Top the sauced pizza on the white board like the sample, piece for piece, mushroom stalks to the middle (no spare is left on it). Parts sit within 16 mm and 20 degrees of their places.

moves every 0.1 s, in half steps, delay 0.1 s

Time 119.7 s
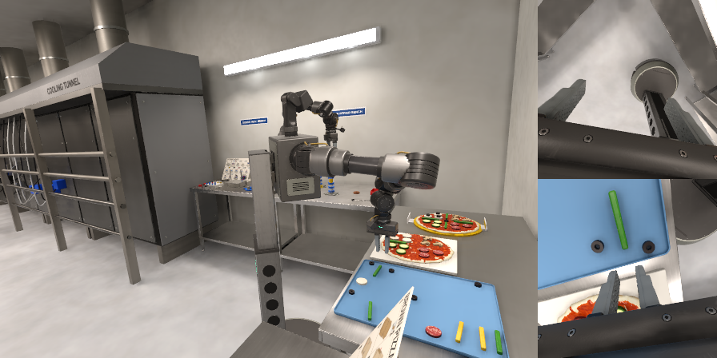C511 R604638511501600500421500561023e613543459 L596553690500600500510500400110e537469709

R463542454e459528455
R479540471501502502500e469524471
R492526488
hold
hold
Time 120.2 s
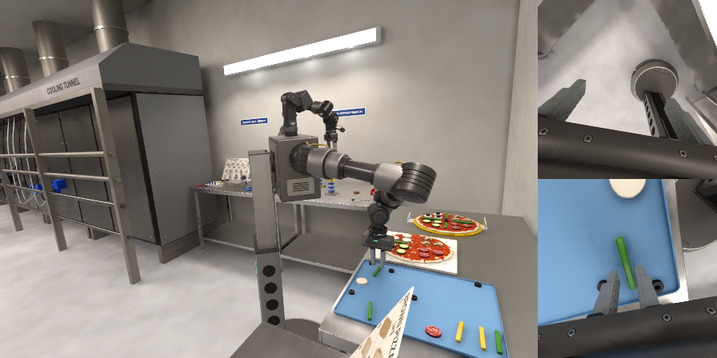C511 R597646502500600500422500563023e603549448 L596553690500600500510500400110e537469709

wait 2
R503506503500498500500
R506514506500496500500
R506522504
R503524501
R500520500
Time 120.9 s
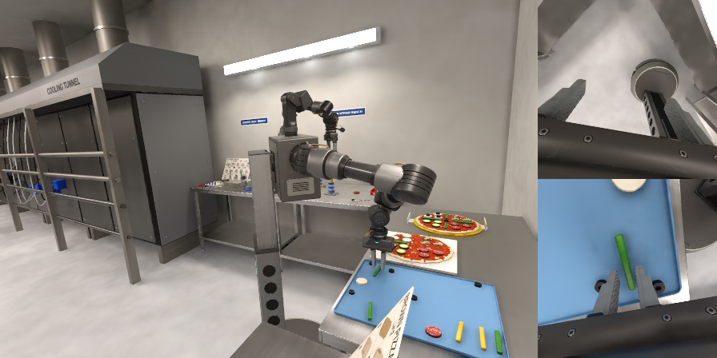C511 R598649503500600500421500561023e604551449 L596553690500600500510500400110e537469709

R500512500
R500506500
hold
hold
R500500500500500500486
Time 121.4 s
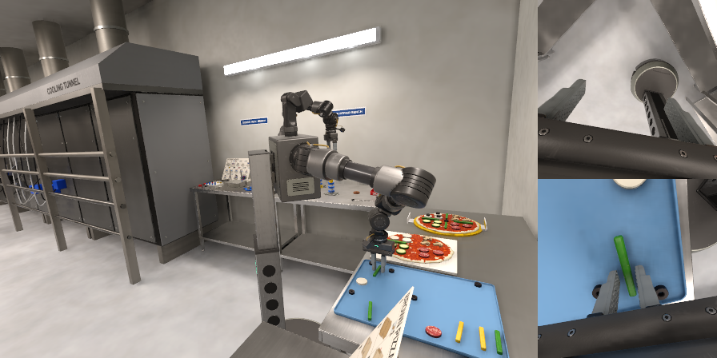C511 R598652503500600500421500561023e603553449 L596553690500600500510500400110e537469709

hold
hold
hold
R500498500500500500497
hold
R500500500
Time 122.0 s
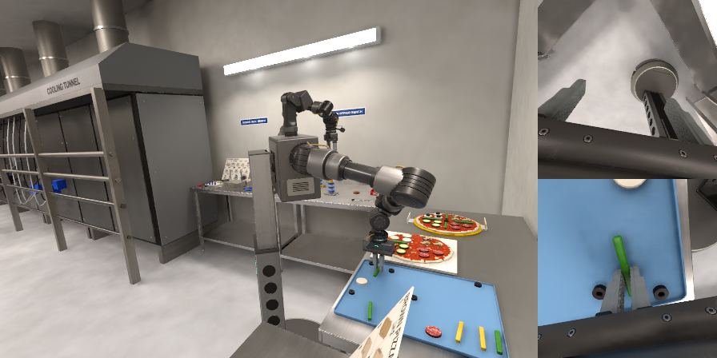C511 R598652503500600500421500561010e603553449 L596553690500600500510500400110e537469709

hold
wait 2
R500482500
R503464501
R518448509
R537444521500498500500
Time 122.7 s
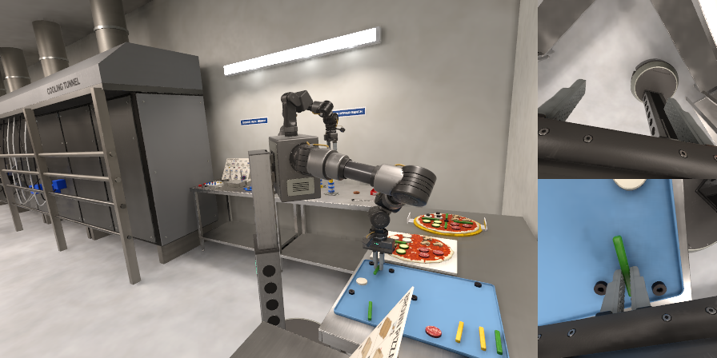C511 R599648503500600500421500561010e604551449 L597553690500600500510500400110e537469709

R565448534
R584460545498496501500e547458549
R594472550e548468557
R596480551500496500500e543474557
R596488551500496500500
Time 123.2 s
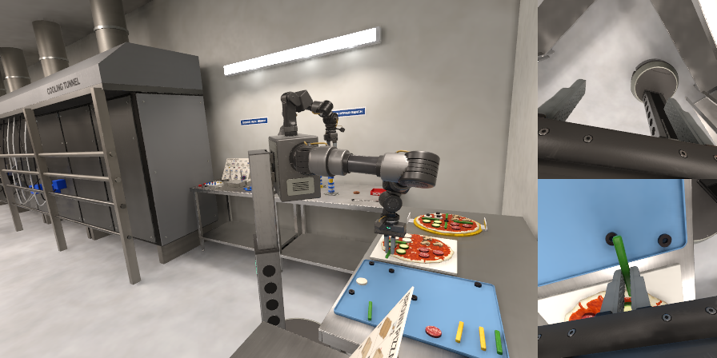C511 R615637512500600500420500560010e613541458 L597553690500600500510500400110e537468709

R596492549499496498500
R591500548499496498500
R581508544
R563516535502498499500
R544518523502498499500
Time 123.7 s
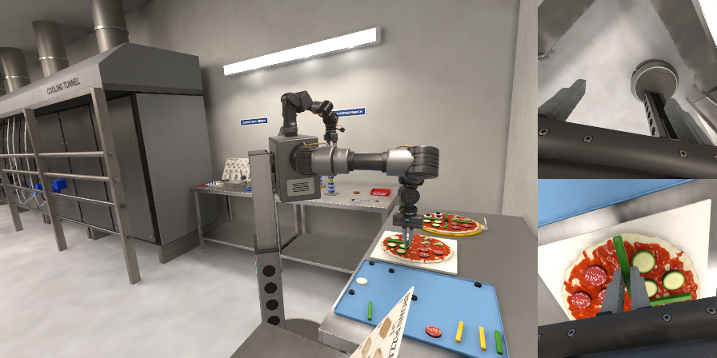C511 R639636524500600499418500557010e622540473 L596553690500600500510500400110e537469709

R520514508
R506506500
hold
hold
hold
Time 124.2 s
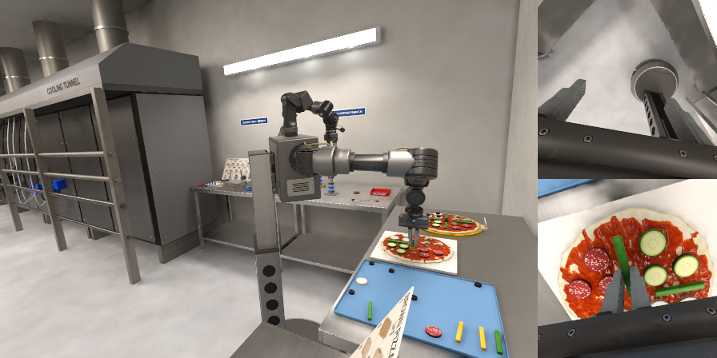C511 R645639527500600500417500556010e624542478 L596553690500600500510500400110e537469709

R500516500
R500532500e503512509
R497538499e501520508
R500532500e500518506
R500522500e499516503
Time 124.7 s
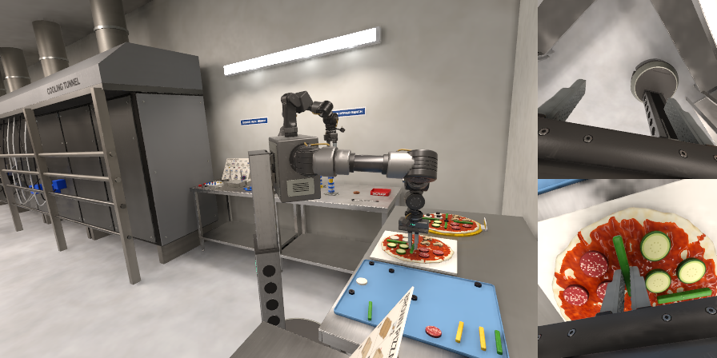C511 R645644527500600500417500556010e624544479 L596553690500600500510500400110e537469709

R500514500499500498507
hold
hold
hold
hold
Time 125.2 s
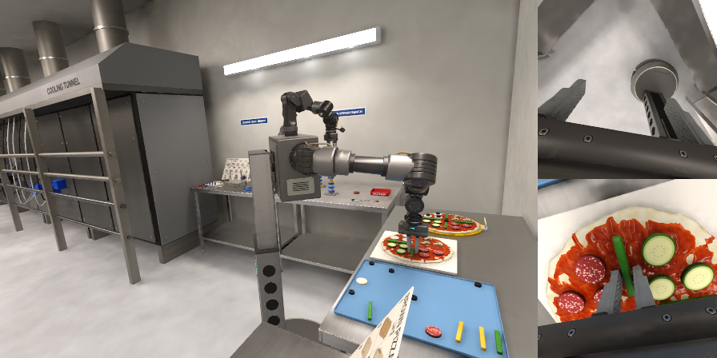C511 R645647527501600500417501556017e624547479 L596553690500600500510500400110e537468709

hold
R500482500
R499464496500500500506
R489454474500498500500
R476454449501496502500
R464462422501496502500
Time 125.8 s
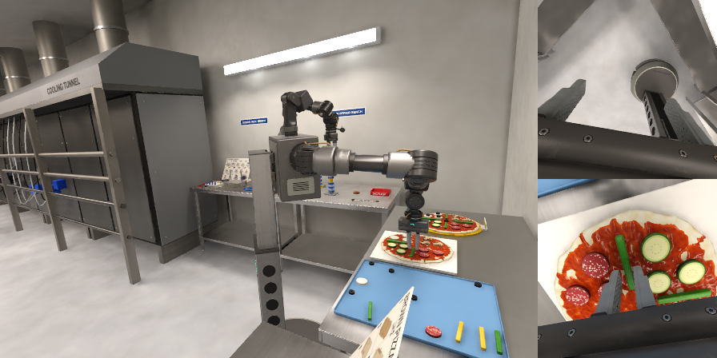C511 R644641525501600500417501556023e623543476 L597554690500600500510500400110e537468709

R454470406500494500500e449472410 Le498500501
R445480398500494500500e439480405
R439486400500494500500e431484406
R436490404500494500500
R434492404498494501500
